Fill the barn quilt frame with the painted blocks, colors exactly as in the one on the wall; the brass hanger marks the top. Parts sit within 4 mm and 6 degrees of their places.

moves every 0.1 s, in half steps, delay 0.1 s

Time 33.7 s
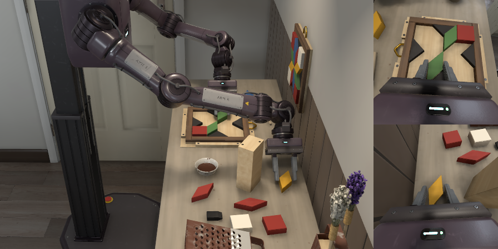C532 R570727524501572431400500499037e483660554 L527724620498575434400501504046e475669717

hold
R496486501 L498490502
R496466501 L500472502
R490444508500498498500 L504462517500498500524
R480430524500494498500 L511462542
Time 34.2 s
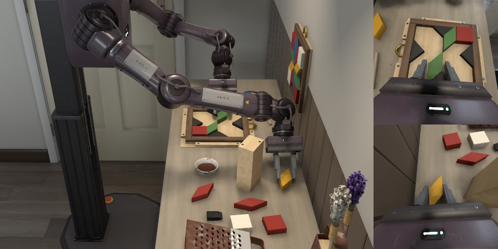C532 R571722525501572431400500498036e481662550 L528720621498575434400501504046e476668719

R467434546500486500500 L514470565500496500500
R455454570500480502500 L522482581500494500500
R448476584498478502500 L525494588500494502500
R447492588498476502500 L527498588500494500500
R447500588500474502500 L524504583500494500500e490474533
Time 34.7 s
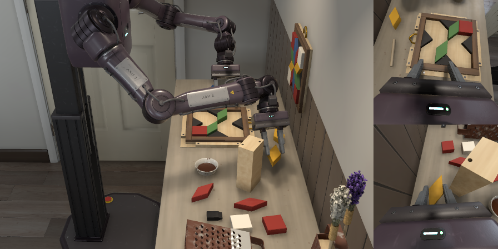C532 R559709544515572432402500479036e468671542 L535715643501576435400500498070e472662730

R445502588500474500500 L520510572500494500500e494474527
R444502590500474500500e477516495 L516514555500496500500
R446500590502476500500 L508520535
R447500588502476502500 L504518517
R447500588500474502500
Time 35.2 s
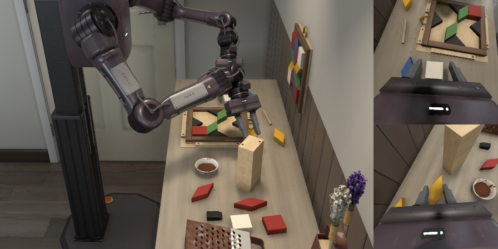C532 R544709569531572438410500456036e461676541 L539720657503575434400500495070e470658734

R445502588500474500500
R445502588500474500500
R448510582500476500500
R454518576500480500500
R467526556502484500500
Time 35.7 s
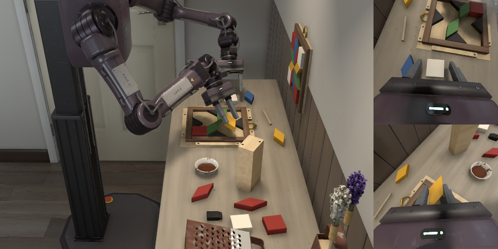C532 R531711591544572446422500437036e460678544 L539720657503575434400500495070e471659734

R481532530502490500500
R491526510
R496512501
hold
hold
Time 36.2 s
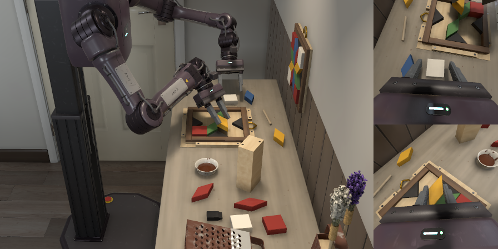C532 R527717597547572449426500432036e460678545 L539720657503576435400500495070e471659734

hold
hold
R500498498
R501500496
R501500496
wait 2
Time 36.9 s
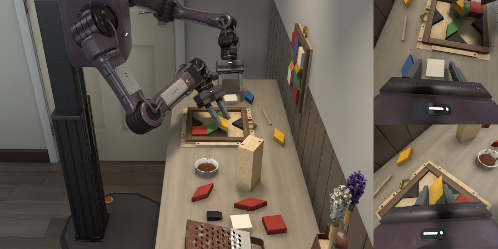C532 R528717597547572449426500432036e460678545 L539720657503576435400500495070e471659734

R500500498 L497512497
R502504498 L495526497
R500510498 L497530497
R498514500 L496528499500498500500
R498516500 L496516499
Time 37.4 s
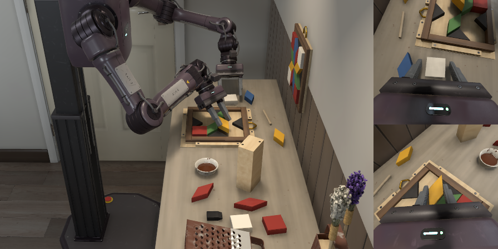C532 R528720597547572449426500432036e461678545 L538727657503575434400500495070e470660733

R496516499
R497516497 L498498498
R498514498
R498508498
hold
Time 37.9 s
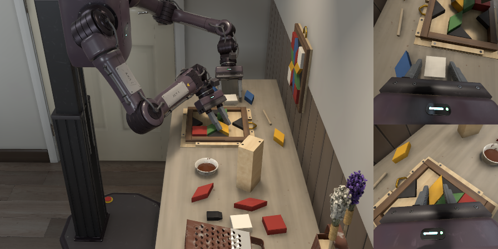C532 R528724597547572449426500432036e461678545 L539727656503575434400500494070e470661733

hold
hold
R498498500500498500510 L498498500500500498460
R498498500500498500509 L498498500500500498460
R498500498500500500500 L496498499500500500460
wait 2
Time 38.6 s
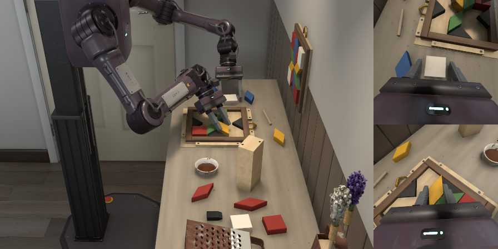C532 R528724597547572449427500432045e461678545 L538727657504575434400500494064e470661733

R496498499 L498498498500500500460
L498498498500500500490
L498498498500500500490
R498488498 L498488500500500500490
R498466498 L498470500
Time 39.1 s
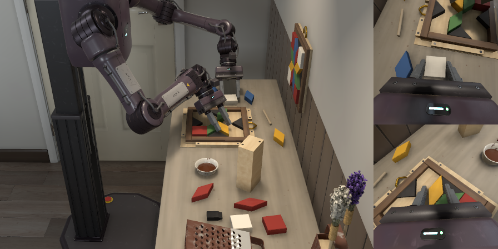C532 R528724597547572449427500432045e461678545 L539727656504575434400500494053e470660733

R494444488500502500524 L491452494
R488426473502504500500 L481438483500502500500
R479430448502508502500e474500471 L464442467500504500500
R469450419503512503500 L444460448500504500500
R465474402503516503500 L432478437500506500500
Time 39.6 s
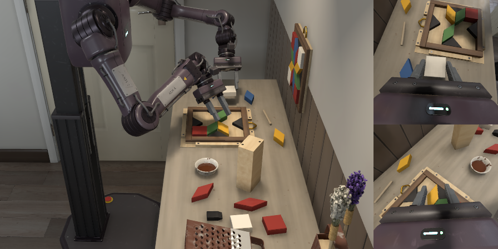C532 R524707586543574448423500436061e453678538 L531713650502575434400500496053e468658736

R462490397503518503500 L429490432500506500500
R462498397505516503500 L429498432500506500500
R462500397505516503500 L429502434500506500500
R462500399503518503500 L432506439500506502500
R462500399503516503500 L441512445
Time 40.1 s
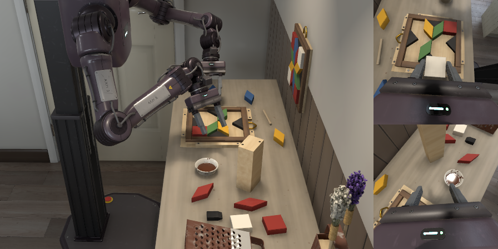C532 R515706560533578446415500448069e432676524 L514712633499576435400500502053e466663734

R462500399505516503500 L456518459498504500500
R462498399505516503500 L474524480
R468498400503518503500 L487520493
R471500401504518501500e445508518 L496508499500500500500
R483500397506518501500e460520532
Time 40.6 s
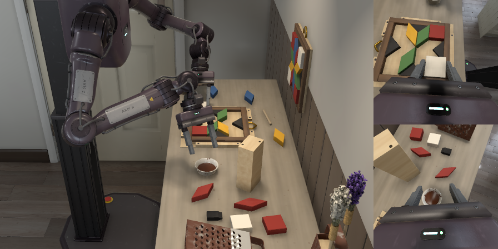C532 R506705531522581446407500462069e411675524 L506717625497575434400500504053e465667731

R493500396506518501500
R509500397506518501500
R529500402506516501500
R549500413506514501500
R563500420504514501500
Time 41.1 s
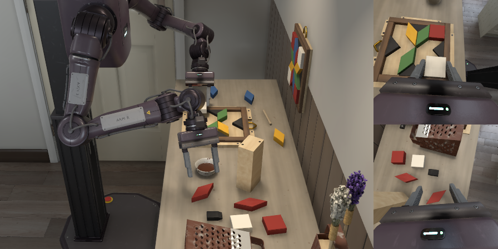C532 R510706500511585449402500479069e417684535 L506717625497575434400500504053e465667731

R572502428504514501500 L498500502
R577510432504512501500
R571526442504510499500
R557546456504508499500 L498498502
R539554474502506498500
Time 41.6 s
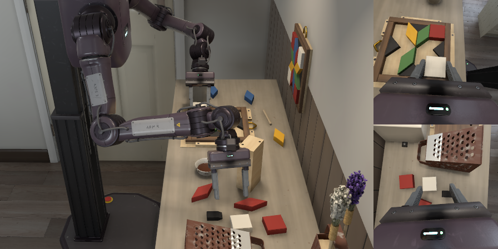C532 R528713481504587452400499490069e440681533 L506718625497575434400500504053e465667732

R521548490
R508532502
R503512505
hold
R499498504
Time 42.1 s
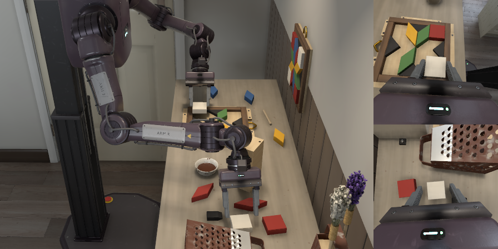C532 R531720480504587452400500492069e443680534 L506718625497575434400500504053e465667732

hold
hold
hold
R499496506
L499500504
R499498504
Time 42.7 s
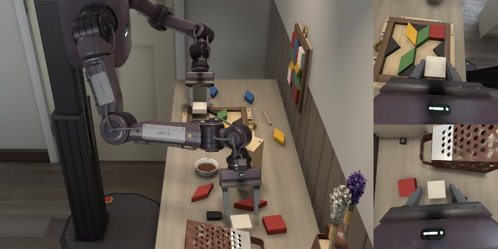C532 R531720480504587452400500491069e442681534 L506718626497575434400500504053e465667732

hold
hold
R496512499 L498506502
R497526497 L499514504
R498530500 L499518504
R498526502 L498520502
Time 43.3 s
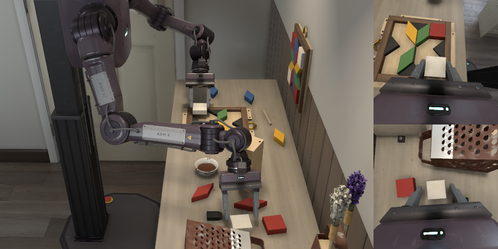C532 R531724480504587452400500492069e443681535 L506720626497575434400500504053e464667731

R498516502 L498518502
L500516502
hold
L498500502
hold
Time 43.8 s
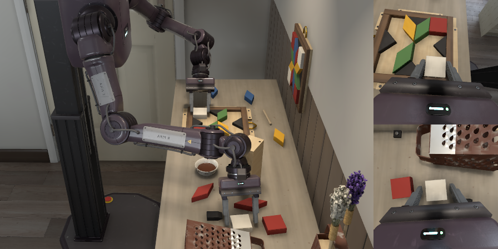C532 R531728480504587452400500491069e442681535 L506724626497575434400500504053e464668731

hold
R498498502500500500460 L498500502500500500510
R498498502500500500460 L498500502500500500508
R498496502500500500460
hold
R498498502500500500460
R498498502500500500460
